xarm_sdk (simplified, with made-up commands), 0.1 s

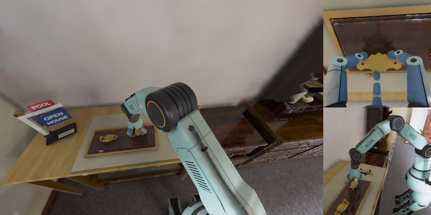R 463 322 67, 1 -2 -100, 53 85 -1, 56, tips 0 -34 145, 32 17 146, -34 18 146. Base. Camera 52 202 724, 69 -7 -72, -10 -99 0
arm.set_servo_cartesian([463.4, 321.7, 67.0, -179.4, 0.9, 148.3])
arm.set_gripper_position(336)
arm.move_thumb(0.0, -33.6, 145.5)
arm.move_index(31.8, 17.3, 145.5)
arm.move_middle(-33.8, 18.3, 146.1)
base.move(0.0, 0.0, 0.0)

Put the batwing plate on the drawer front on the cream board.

arm.set_servo_cartesian([458.7, 322.9, 60.8, -179.3, 0.8, 148.3])
arm.set_gripper_position(247)
arm.move_thumb(0.0, -31.0, 144.4)
arm.move_index(22.3, 16.3, 143.5)
arm.move_middle(-22.3, 14.1, 143.5)
base.move(-0.1, -0.1, 0.0)
